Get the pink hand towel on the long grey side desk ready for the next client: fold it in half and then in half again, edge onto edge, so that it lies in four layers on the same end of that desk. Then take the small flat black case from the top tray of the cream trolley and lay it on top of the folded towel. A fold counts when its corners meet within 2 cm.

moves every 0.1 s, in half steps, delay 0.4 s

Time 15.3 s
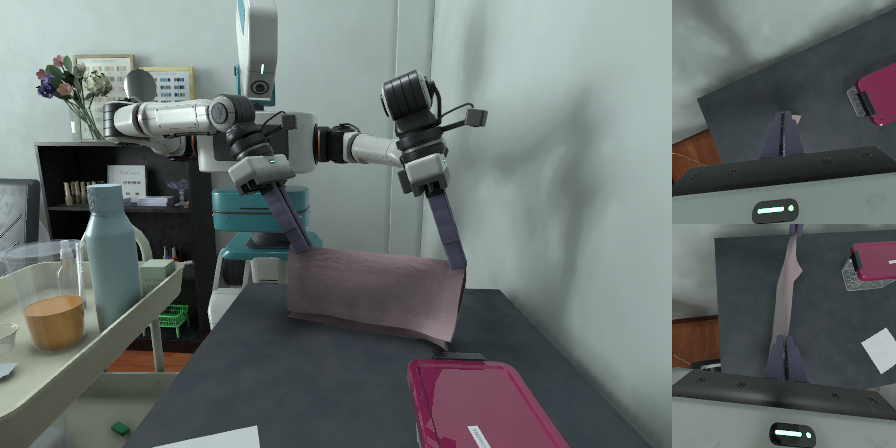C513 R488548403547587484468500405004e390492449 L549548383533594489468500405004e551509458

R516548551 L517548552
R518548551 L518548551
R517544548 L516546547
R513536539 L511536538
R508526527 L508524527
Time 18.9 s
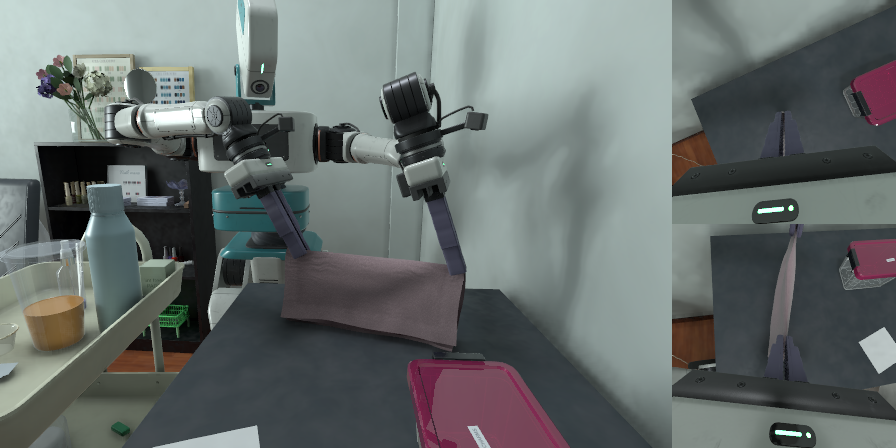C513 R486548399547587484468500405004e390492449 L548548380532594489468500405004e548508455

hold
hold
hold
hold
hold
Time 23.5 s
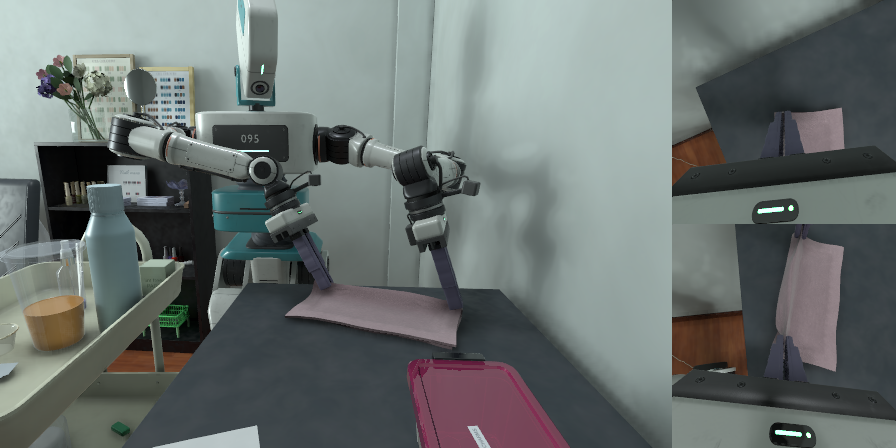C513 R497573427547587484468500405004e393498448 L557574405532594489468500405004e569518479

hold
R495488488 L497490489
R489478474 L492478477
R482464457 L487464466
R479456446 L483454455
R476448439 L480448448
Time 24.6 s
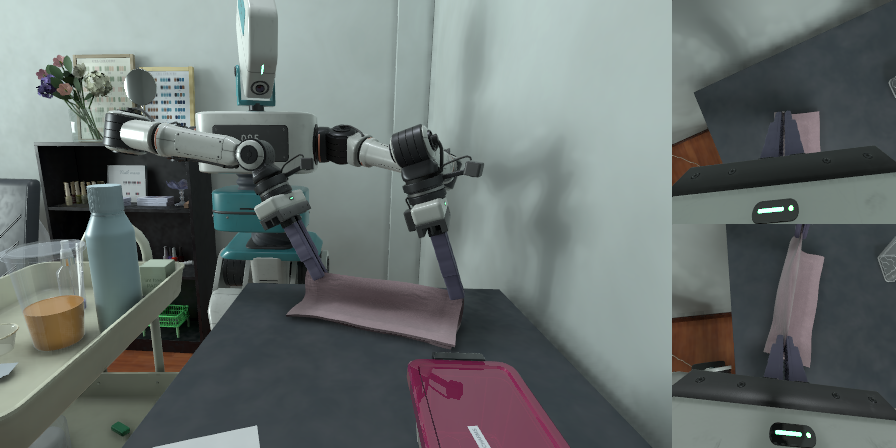C513 R493563416547587484468500405004e389496448 L553564395532594489468500405004e562516469

R483440455 L485440456
R487444461 L487444461
R491454470 L491454470
R494470481 L495468479
R497486489 L497486489
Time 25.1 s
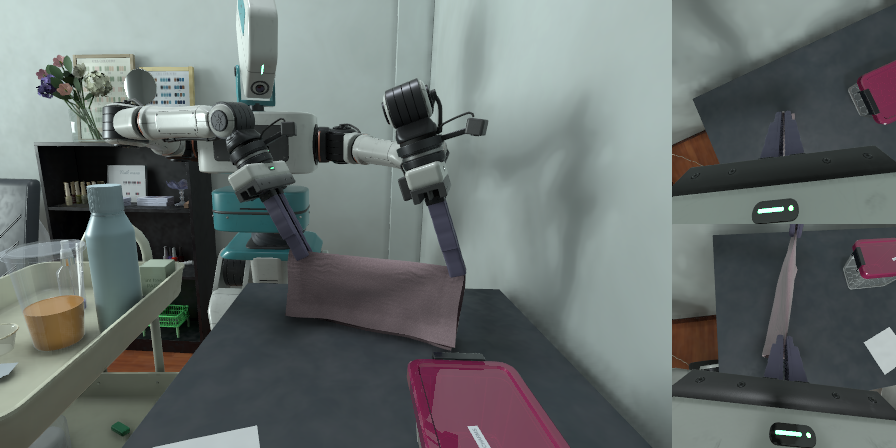C513 R487548401548587484468500405004e390492449 L548548381532594489467500405004e550508456

hold
R500500500
L502500501
hold
hold
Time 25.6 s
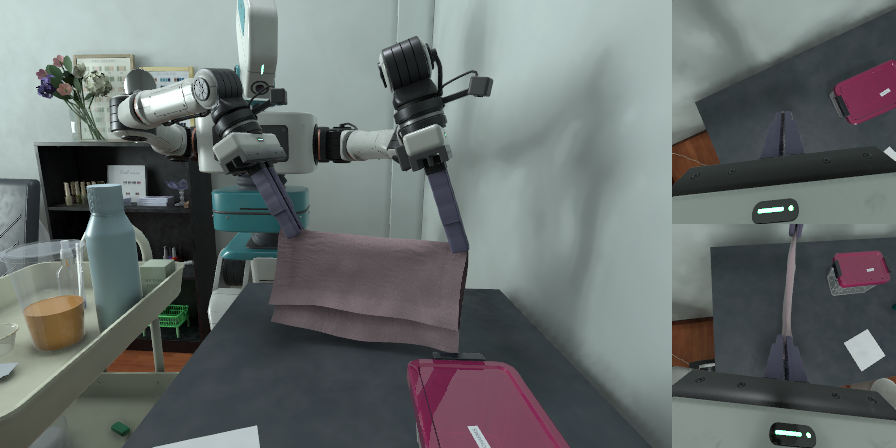C513 R484537394547587484468500405004e393488450 L546538374532594488467500406004e541501451

hold
hold
hold
hold
hold
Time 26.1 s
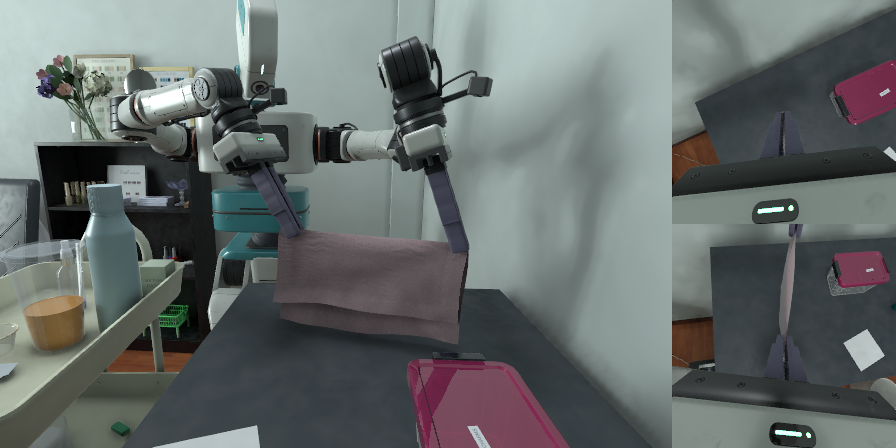C513 R485537394547587484468500405004e393488450 L546538374532594488467500406004e541501451

hold
hold
hold
hold
hold
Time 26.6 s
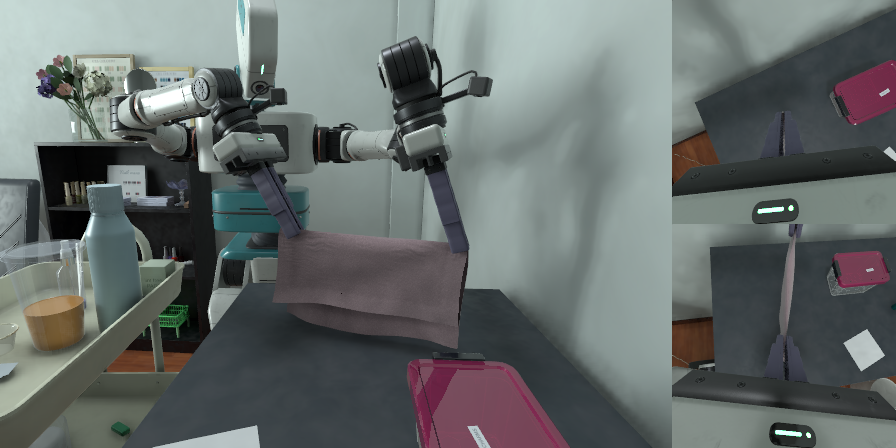C513 R485537394547587484468500405004e393488450 L546538374532594488467499406004e541501451

hold
hold
hold
hold
hold
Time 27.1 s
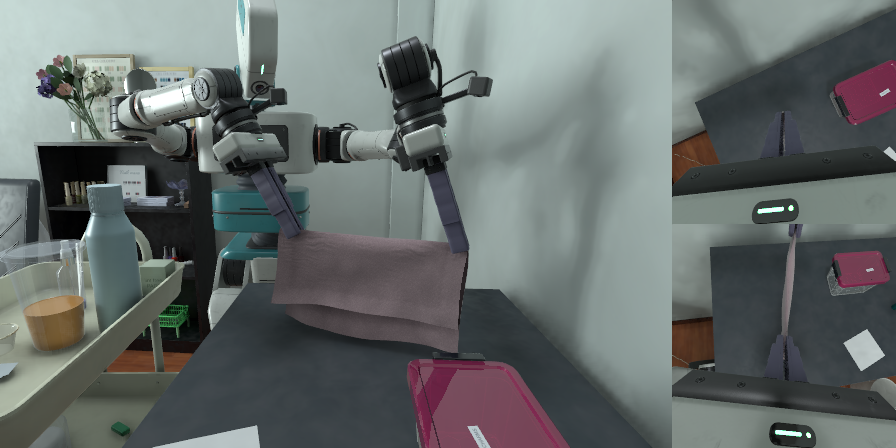C513 R485537394547587484468500405004e393488450 L546538374532594488467499406004e541501451

hold
hold
hold
hold
hold
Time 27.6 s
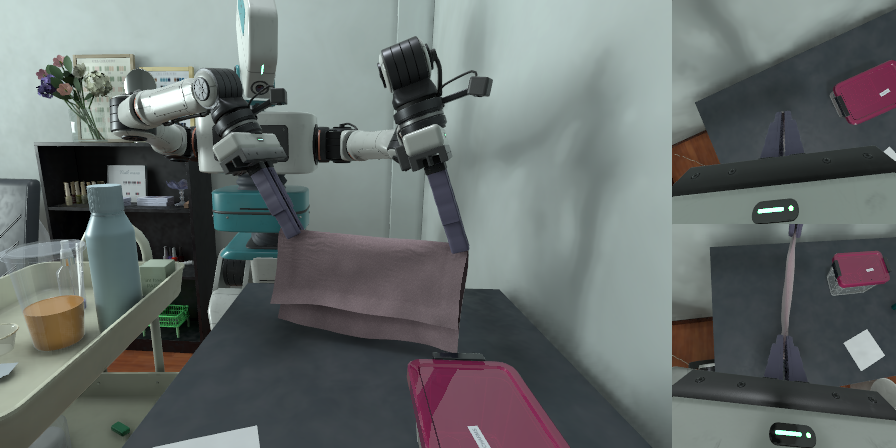C513 R485537394547587484468500405004e393488450 L546538374532594488467499406004e541501451

hold
hold
hold
hold
hold
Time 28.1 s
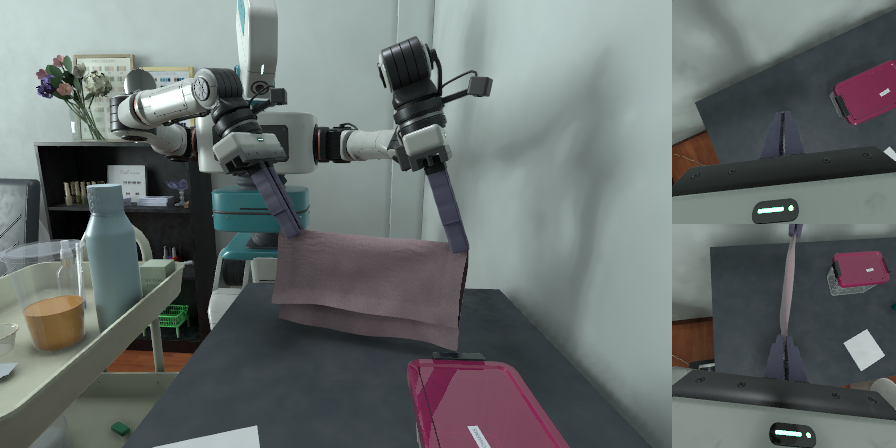C513 R485537394547587484468500405004e393488450 L546538374532594488467499406004e541501451

hold
hold
hold
hold
hold
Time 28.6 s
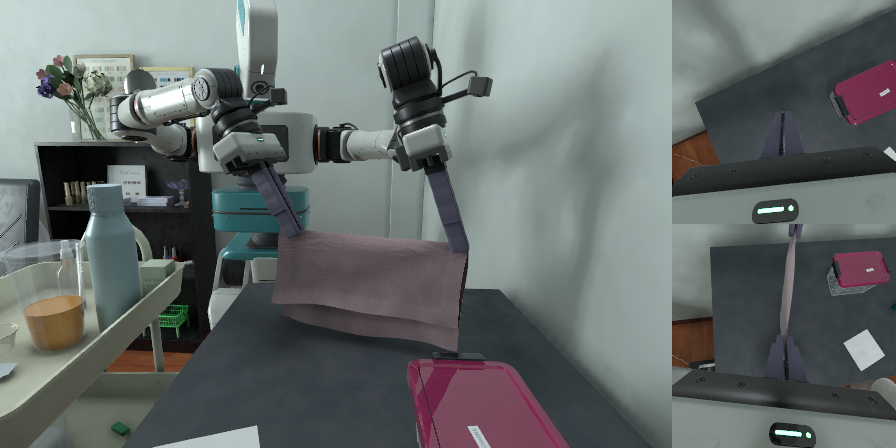C513 R485537394547587484468500405004e393488450 L546538374532594488467499406004e541501451

hold
hold
hold
hold
hold
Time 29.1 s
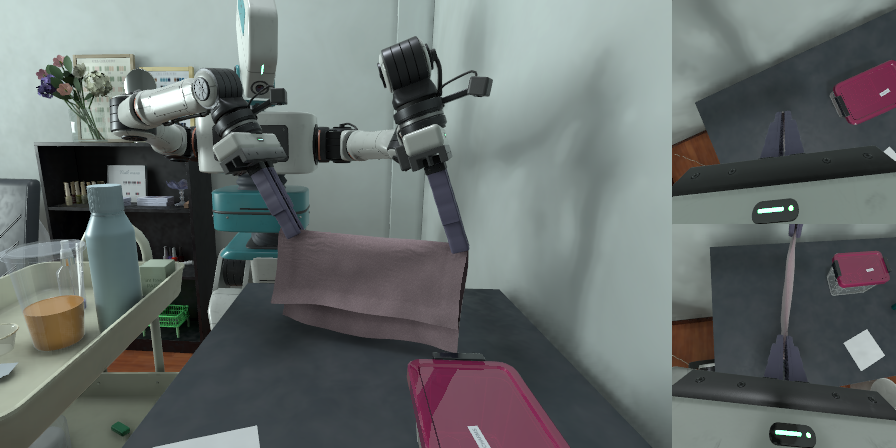C513 R485537394547587484468500405004e393488450 L546538374532594488467499406004e541501451

hold
hold
hold
hold
hold
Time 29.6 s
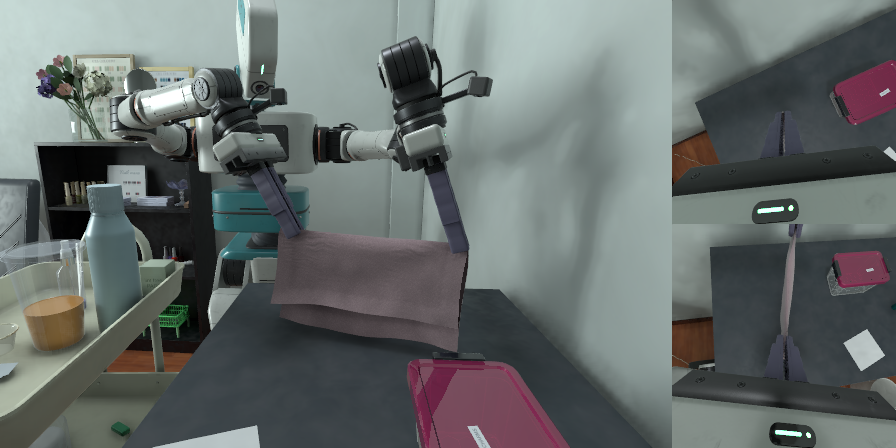C513 R485537394547587484468500405004e393488450 L546538374532594488467499406004e541501451

hold
hold
hold
hold
hold
